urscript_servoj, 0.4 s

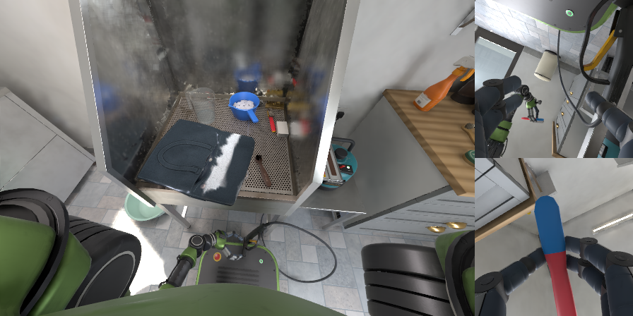R joints -78 -40 20 -50 -101 161, 158 -674 685, 61 -11 78, -24 92 32, 13, tips 0 -14 144, 12 17 146, -12 15 146. L joints -10 -31 83 83 -38 158, 195 3 454, -18 -89 -42, 94 -4 -33, 72, tips 0 45 145, 12 -44 147, -12 -44 147. Torso joints 407. Base. Head 5 55. Camera 102 4 1403, 57 5 -82, 9 -100 0
servoj([-1.3655, -0.7057, 0.3429, -0.8648, -1.7545, 2.8165]) # right
rq_move(228) # right
set_thumb([0.000, -0.014, 0.144]) # right
set_index([0.012, 0.017, 0.146]) # right
set_middle([-0.012, 0.015, 0.146]) # right
servoj([-0.1757, -0.5357, 1.4572, 1.4558, -0.6685, 2.7552]) # left
rq_move(110) # left
set_thumb([0.000, 0.045, 0.145]) # left
set_index([0.012, -0.044, 0.147]) # left
set_middle([-0.012, -0.044, 0.147]) # left
set_torso([0.407])
set_base([0.000, 0.000, 0.0000])
set_head([0.0860, 0.9597])

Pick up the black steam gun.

servoj([-1.3656, -0.7850, 0.4988, -0.8776, -1.8038, 2.7566]) # right
rq_move(255) # right
set_thumb([0.000, 0.003, 0.137]) # right
set_index([0.012, -0.001, 0.138]) # right
set_middle([-0.012, 0.001, 0.140]) # right
servoj([-0.1776, -0.5481, 1.4876, 1.4342, -0.6690, 2.7847]) # left
set_torso([0.375])
set_head([0.0837, 0.9600])
